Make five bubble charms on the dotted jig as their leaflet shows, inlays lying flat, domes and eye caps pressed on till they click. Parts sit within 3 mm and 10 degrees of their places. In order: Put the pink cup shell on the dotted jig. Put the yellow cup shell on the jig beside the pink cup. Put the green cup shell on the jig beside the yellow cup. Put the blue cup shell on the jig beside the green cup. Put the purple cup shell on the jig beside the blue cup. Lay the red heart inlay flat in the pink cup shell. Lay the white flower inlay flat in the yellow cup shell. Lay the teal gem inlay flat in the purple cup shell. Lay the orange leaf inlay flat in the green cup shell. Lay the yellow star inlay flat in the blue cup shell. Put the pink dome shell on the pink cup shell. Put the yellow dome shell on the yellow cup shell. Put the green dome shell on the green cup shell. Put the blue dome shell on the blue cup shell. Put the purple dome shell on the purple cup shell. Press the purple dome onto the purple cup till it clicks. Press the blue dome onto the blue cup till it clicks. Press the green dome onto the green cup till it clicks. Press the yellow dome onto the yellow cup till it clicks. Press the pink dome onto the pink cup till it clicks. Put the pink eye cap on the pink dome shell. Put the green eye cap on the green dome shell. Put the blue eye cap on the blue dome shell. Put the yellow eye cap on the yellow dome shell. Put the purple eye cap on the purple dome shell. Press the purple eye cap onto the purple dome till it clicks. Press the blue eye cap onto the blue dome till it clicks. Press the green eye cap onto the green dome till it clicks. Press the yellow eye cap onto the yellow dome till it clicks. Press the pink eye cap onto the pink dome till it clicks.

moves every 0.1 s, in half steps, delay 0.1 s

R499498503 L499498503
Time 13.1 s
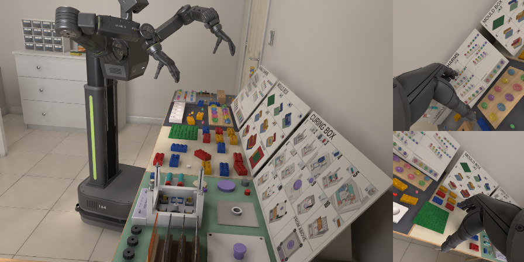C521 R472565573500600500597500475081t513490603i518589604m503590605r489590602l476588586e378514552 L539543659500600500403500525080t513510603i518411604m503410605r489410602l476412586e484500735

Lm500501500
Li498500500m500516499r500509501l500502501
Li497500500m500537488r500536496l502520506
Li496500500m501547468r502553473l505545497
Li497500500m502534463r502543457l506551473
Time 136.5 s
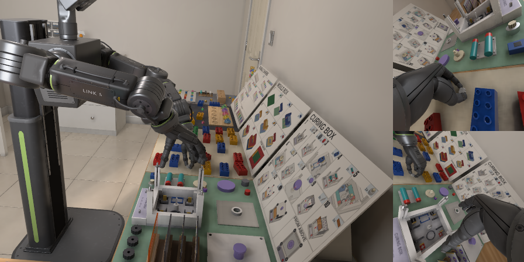C521 R496584419500600500588500548081t513490603i518589604m503590605r489590602l476588586e404531417 L502623488500600500438500578005t513474604i513449605m506464560r492466554l483467548e459568575

L498488502
L498476502
L497462505500498500500
L497440507500490500500
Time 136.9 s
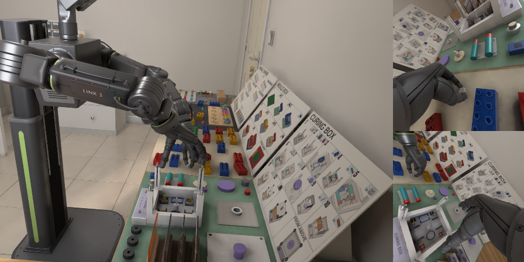C521 R496584419500600500588500548081t513490603i518589604m503590605r489590602l476588586e404531417 L502622488500600500438500578005t513474604i513449605m506464560r492466554l483467548e459567576

L495418511500478500500
L493396523500466500500
L489384540500458500500e518434530
L485386565500452500500
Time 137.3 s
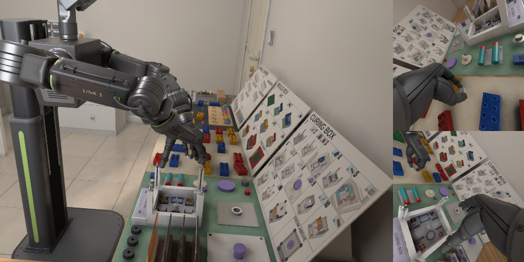C521 R496584419500600500588500548081t513490603i518589604m503590605r489590602l476588586e404531417 L502612489500600500431500573005t513474604i513449605m506464560r492466554l483467548e461562578

L482396587500450500500
Re504498501 L480414604500450500500e513422579
L479430608500452500500e507408578
L479448598500460500500e500400569
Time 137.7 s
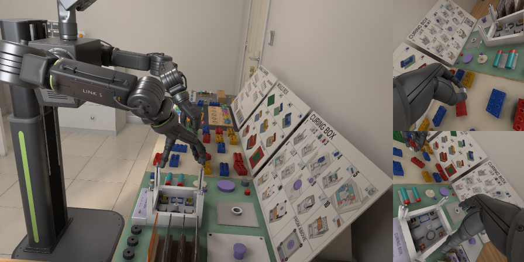C521 R496584419500600500588500548081t513490603i518589604m503590605r489590602l476588586e404531417 L500596500501600499415501553005t513474604i513449605m506464560r492466554l482467548e464552588

L483462579502468502500e495416551
L487476552502480502500e494442529
R498498502 L494486529
hold
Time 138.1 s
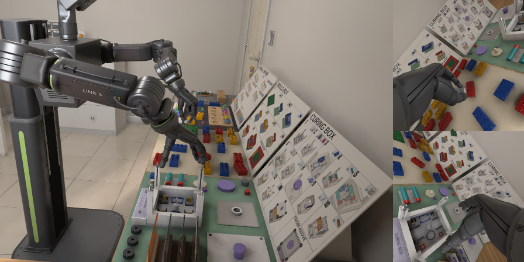C521 R496584419500600500588500548081t513490603i518589604m503590605r489590602l476588586e404531417 L497589512501600499407502536005t513474604i513449605m506464560r492466554l482467548e464539597

L499498506500498502500
hold
hold
hold
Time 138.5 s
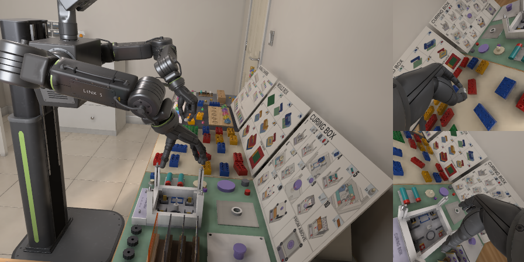C521 R496584419500600500588500548081t513490603i518589604m503590605r489590602l476588586e404531417 L497588514501600500406501534005t513474604i513449605m506464560r492466554l482467548e463537598

B500503500
B499509500
L497498505 B498517500
B498524500
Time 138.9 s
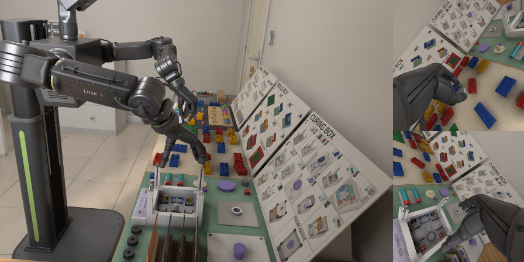C521 R496585421500600501588500548081t513490603i518589604m503590605r489590602l476588586e404531418 L497589515500600500406500534005t513474604i513449605m506464560r492466554l482467548e463537599

B497530500
L499498504 B496537500
B496543499
B496549499
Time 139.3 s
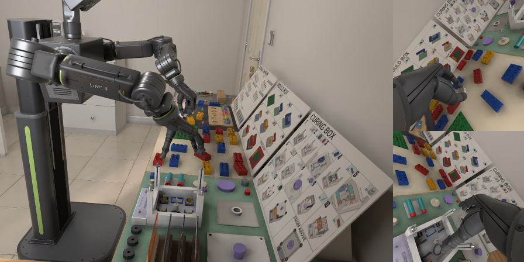C521 R495584434500600500588500548081t513490603i518589604m503590605r489590602l476588586e403531430 L496588529500600500406500534005t513474604i513449605m506464560r492466554l482467548e462537611

B495554500
B494559500
B494564500
B493568499
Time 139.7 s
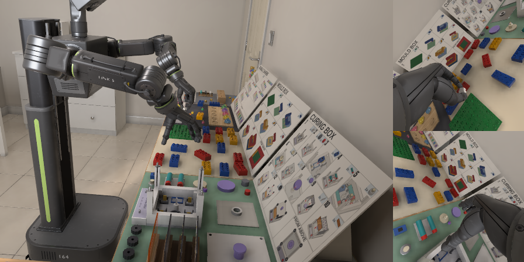C521 R493584457500600500588500548081t513490603i518589604m503590605r489590602l476588586e401531452 L494588552500600500406500535005t513474604i513449605m506464560r492466554l482467548e461537633

B493571499
B493573499
B493575500
B493576500
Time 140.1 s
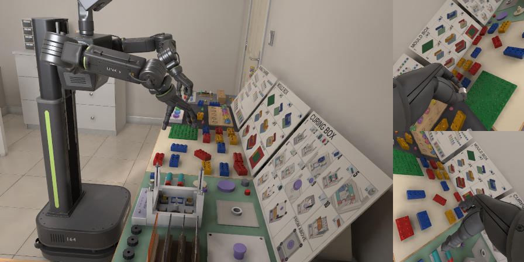C521 R491584486500600500588500547081t513490603i518589604m503590605r489590602l476588586e399531480 L492588581500600500406500535005t513474604i513449605m506464560r492466554l482467548e459537661

B493577500
B492577500
B492577499
B493576499
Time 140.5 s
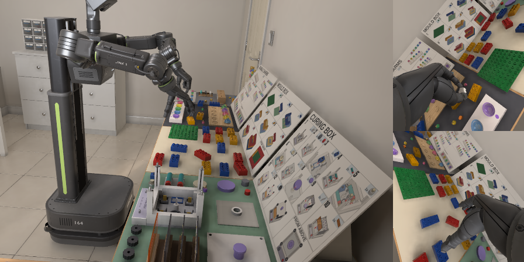C521 R488584517500600500588500548081t513490603i518589604m503590605r489590602l476588586e396531512 L490588612500600500406500535005t513474604i513449605m506464560r492466554l482467548e456537692

B493574499
B493571500
B493567500
B494563500
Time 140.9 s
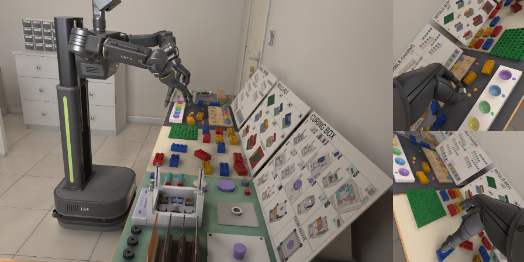C521 R486584547500600500588500547081t513490603i518589604m503590605r489590602l476588586e394531542 L487588642500600500406500535005t513474604i513449605m506464560r492466554l482467548e454537722

B494559500
B495555499
B495549499
B496543500
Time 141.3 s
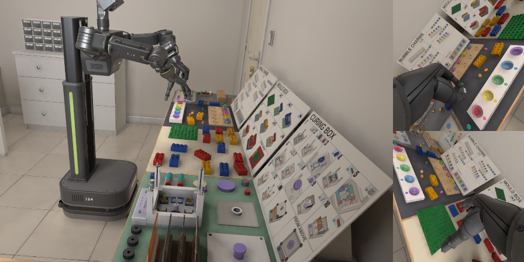C521 R484584570500600500588500547081t513490603i518589604m503590605r489590602l476588586e392531567 L486588665500600500406500535005t513474604i513449605m506464560r492466554l482467548e453537747

B497537500
B497531500
B498524500
B498517500
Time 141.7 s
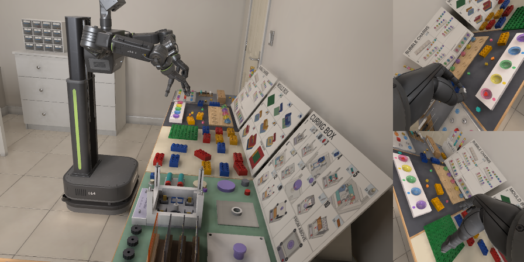C521 R483584585500600500588500547081t513490603i518589604m503590605r489590602l476588586e391531582 L485588680500600500406500535005t513474604i513449605m506464560r492466554l482467548e452537762

B499510500
hold
hold
hold
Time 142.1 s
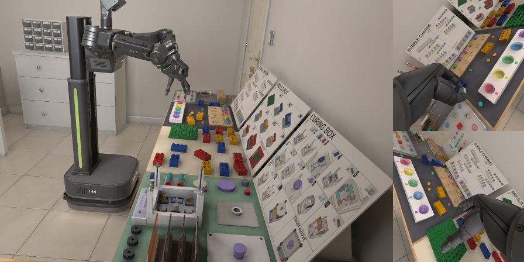C521 R483584589500600500588500547081t513490603i518589604m503590605r489590602l476588586e391531587 L484588684500600500406500535005t513474604i513449605m506464560r492466554l482467548e451537768

hold
hold
hold
hold
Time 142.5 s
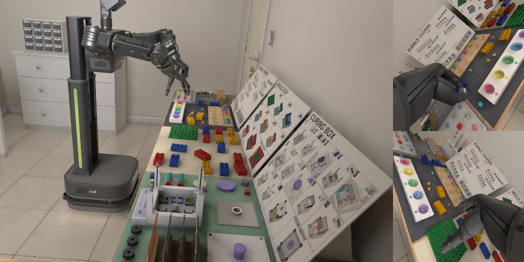C521 R483584589500600500588500547081t513490603i518589604m503590605r489590602l476588586e391531587 L484588683500600500406500535005t513474604i513449605m506464560r492466554l482467548e451537768

hold
L499504490
L496512476
L497524452
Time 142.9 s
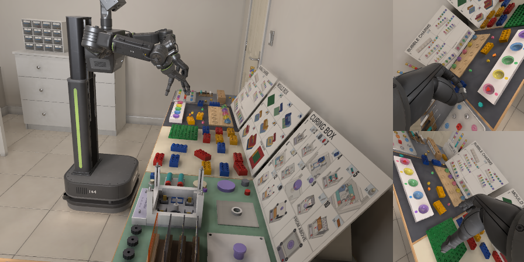C521 R483584588500600500588500547081t513490603i518589604m503590605r489590602l476588586e391531587 L484589683500600500406500535005t513474604i513449605m506464560r492466554l482467548e451537767

L495536428500502500500
L496550404
L496560391e489564386
L494562394
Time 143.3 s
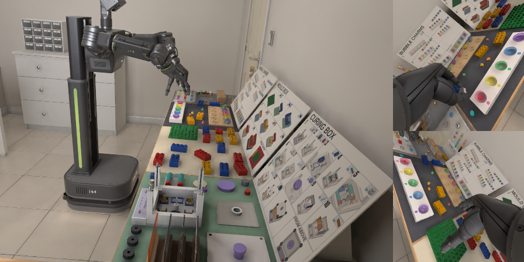C521 R483584588500600500588500547081t513490603i518589604m503590605r489590602l476588586e391531587 L484594672500600500407500536005t513474604i513449605m506464560r492466554l482467548e451541758

L494562408500502498500e477574402
L495556436e480564430
L496548462e484558458
L497538482e489538479
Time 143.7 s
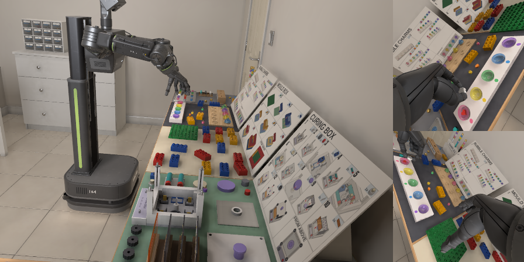C521 R483584588500600500588500547081t513490603i518589604m503590605r489590602l476588586e390531587 L484604658500600501407499536005t513474604i513449605m506464560r492466554l482467548e449551743

L497528494
hold
hold
hold
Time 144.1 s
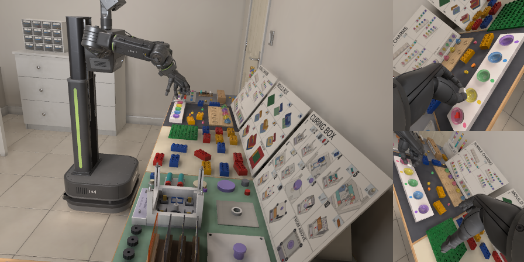C521 R483584588500600500588500547081t513490603i518589604m503590605r489590602l476588586e391530587 L484608657500600500407500537005t513474604i513449605m506464560r492466554l482467548e447556740

L498500502
hold
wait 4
L498512502498500500500
L499524504498502500500e498528498
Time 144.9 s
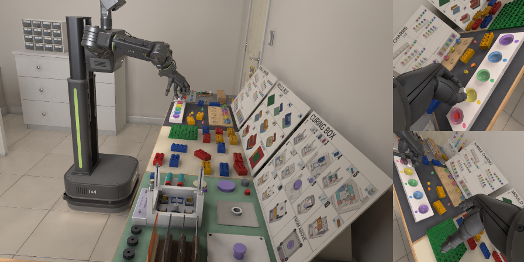C521 R483584588500600500588500547081t513490603i518589604m503590605r489590602l476588586e391530587 L484608657500600500407500537005t513474604i513449605m506464560r492466554l482467548e447556740

L499532504e496536501
L499532504e494540501
L498526502
L498520502
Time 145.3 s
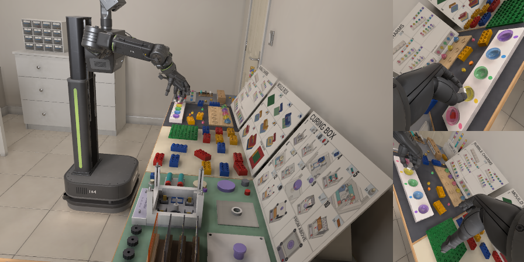C521 R483584588500600500588500547081t513490603i518589604m503590605r489590602l476588586e390531587 L484613657500600500407500537005t513474604i513449605m506464560r492466554l482467548e447560741

hold
hold
hold
hold
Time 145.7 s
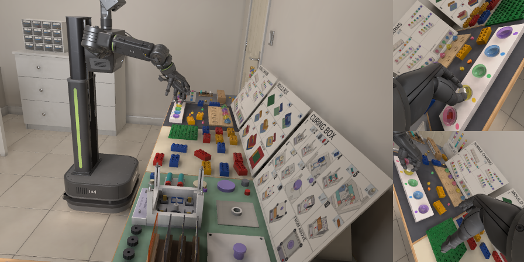C521 R483584588500600500588500547081t513490603i518589604m503590605r489590602l476588586e391531587 L484615657500600500407500537005t513474604i513449605m506464560r492466554l482467548e447562741

hold
Lt500498500i500502500
Lt500501500i500501500
Li500499500
Lt500502500i500498500
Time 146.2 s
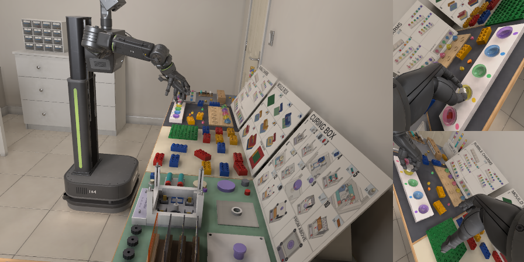C521 R483584588500600500588500547081t513490603i518589604m503590605r489590602l476588586e391531587 L484615657500600500407500537006t513475605i513449606m506464560r492466554l482467548e447562741

Lt500502500i500497500
Lt500502500i500497500
Li500497500m500500501r500500501l500500501
Lm500500502
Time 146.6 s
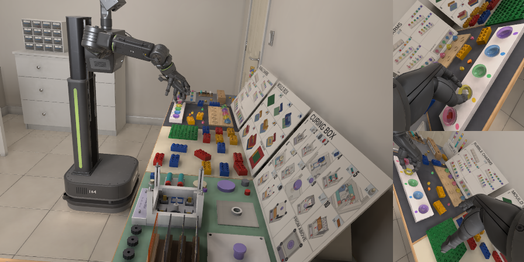C521 R483584588500600500588500547081t513490603i518589604m503590605r489590602l476588586e391531587 L484615657500600500407500537010t513477605i513446605m506464560r492466554l482467548e447562741

Lr500500501l500500501
Li499499500r500500501l500500501
Lm500500501
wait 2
L498486502t500501500i500499500
L499472504
L498450512500498500500
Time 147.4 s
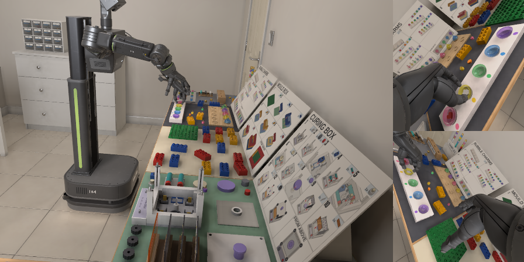C521 R483584588500600500588500547081t513490603i518589604m503590605r489590602l476588586e391531587 L484615657500600500407500537011t513478605i513443605m506464562r492466555l482467550e447562741

L498436529500494500500
L499436561500492500500e520464556
L502448593500488500500e526444579
L503468619500486500500e525430601
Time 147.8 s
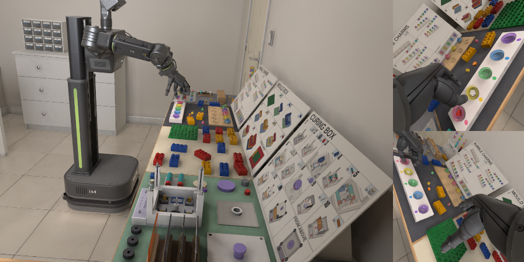C521 R483584588500600500588500547081t513490603i518589604m503590605r489590602l476588586e391531587 L484607660500600499406501535012t512479605i513443605m506464562r492466555l482467550e448559744

Re504498501 L503484631500486502500e518418607
L502496625500486502500e510432598
L502506609503488504500
L502514579
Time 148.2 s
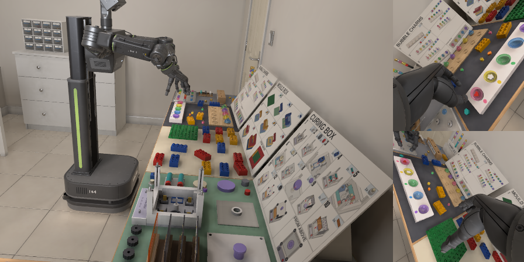C521 R483584589500600500588500547081t513490603i518589604m503590605r489590602l476588586e391530587 L485603678501600499404501529012t512479605i513443605m506464562r492466555l482467550e452548760

L499522551502494502500
L500524526
L498522512
hold
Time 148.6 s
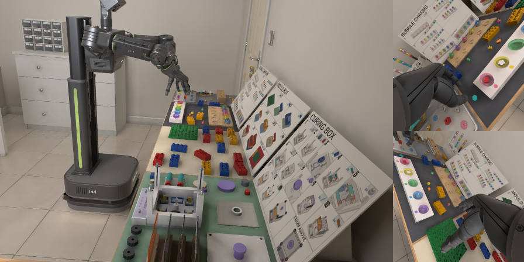C521 R483584588500600500588500547081t513490603i518589604m503590605r489590602l476588586e391531587 L485606687500600500403500525012t512479605i513443605m506464562r492466555l482467550e452546768

hold
L498502502
hold
hold
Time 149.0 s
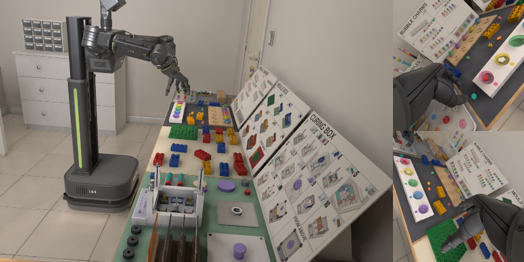C521 R483584588500600500588500547081t513490603i518589604m503590605r489590602l476588586e391531587 L485608688500600500403500525012t512479605i513443605m506464562r492466555l482467550e452548768

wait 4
L498510502
L498524502
L498544502
L498556502
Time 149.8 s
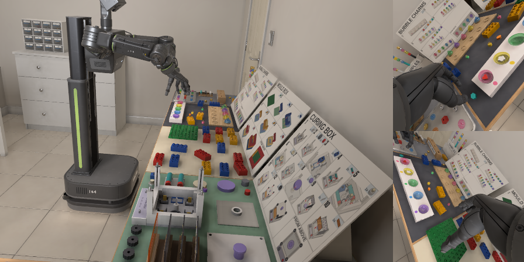C521 R483584588500600500588500547081t513490603i518589604m503590605r489590602l476588586e391531587 L485610688500600500403500525012t512479605i513443605m506464562r492466555l482467550e452548768

L498562502
L498558502e499530490
L496548503
L498536502
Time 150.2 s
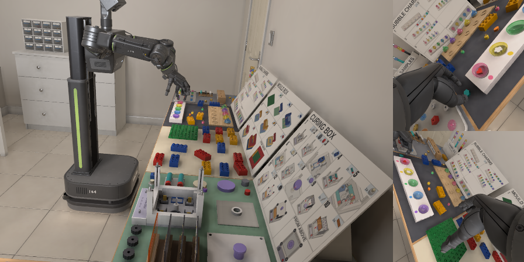C521 R483584588500600500588500547081t513490603i518589604m503590605r489590602l476588586e391531587 L485619688500600500403500525012t512479605i513443605m506464562r492466555l482467550e452554767

L496526503
L498518502
hold
hold
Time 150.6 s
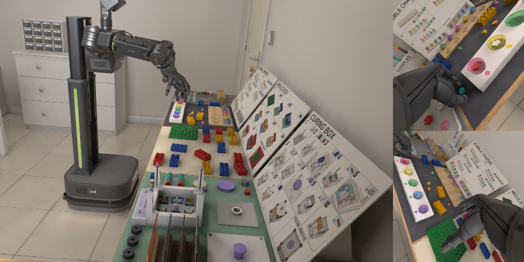C521 R483584588500600500588500547081t513490603i518589604m503590605r489590602l476588586e391531587 L485623688500600500403500525012t512479605i513443605m506464562r492466555l482467550e452556766

hold
Lt500497500i500503500
Lt500494500i500505500
hold
Lt500495500i501506500
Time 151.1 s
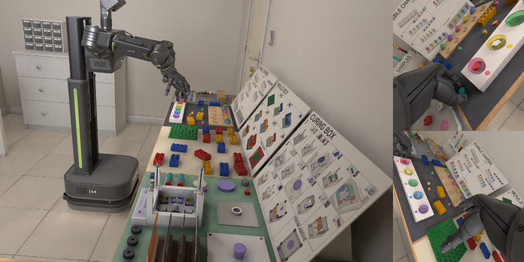C521 R483584588500600500588500547081t513490603i518589604m503590605r489590602l476588586e391531587 L486623688500600500403500525008t512475605i512444606m506464562r492466555l482467550e452556766

Lt500495500i501507500
Lt500495500i501508500
Lt500497500i501508499
Lt500497499i501507498m500500499
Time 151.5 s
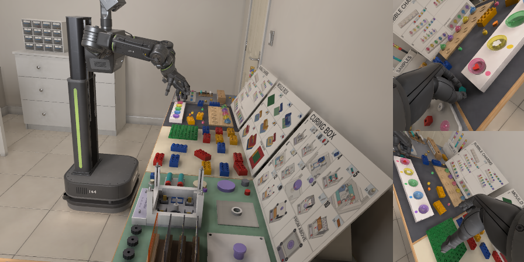C521 R483584588500600500588500547081t513490603i518589604m503590605r489590602l476588586e391531587 L486623688501600500403501525003t512471605i513447607m506464562r492466555l482467550e452556766

Lm500500498r500500499l500500499
Lr500500498l500500498
hold
hold
L496500503
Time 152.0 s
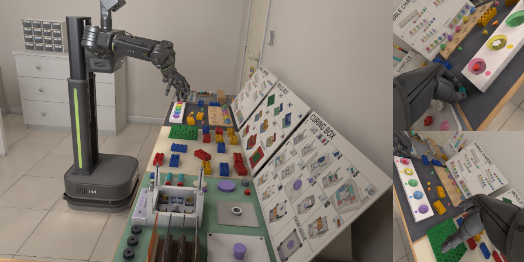C521 R483584588500600500588500547081t513490603i518589604m503590605r489590602l476588586e391531587 L486623688501600500403501525003t512472605i513447606m506464560r492466553l482467548e452556766

L496498503
L496496503
L496490503
L496480503
L498466502
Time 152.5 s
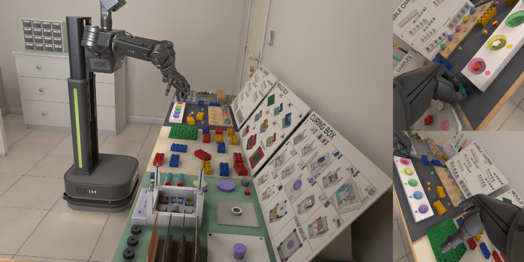C521 R483584588500600500588500547081t513490603i518589604m503590605r489590602l476588586e391531587 L485623688500600500403500525003t512472605i513448606m506464560r492466553l482467548e452556766

L498454502500492500500
L498442502500482500500e502464490
Re504502499 L495432505500470500500e501444482
L491420507500462500500e500420472
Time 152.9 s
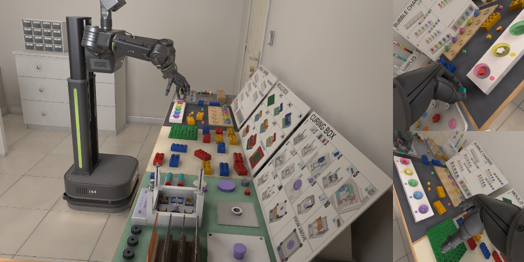C521 R483584588500600500588500547081t513490603i518589604m503590605r489590602l476588586e390531587 L485616688500600500402500520003t512472605i513448606m506464560r492466553l482467548e452553767

L484416513500456500500e495400466
L478414517500452500500e489392467
L471418524500452502500e482386472
L464422530500452502500e476388471
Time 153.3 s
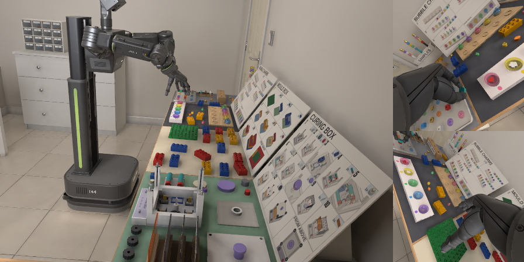C521 R483584588500600500588500547081t513490603i518589604m503590605r489590602l476588586e390531587 L483604690500600499400500498003t512472605i513448606m506464560r492466553l482467548e451540763

L461428536500452502500e468386474
L457434539502452500500e464394475
L461442536502458500500e462406477
L466454529502466500500e465424479
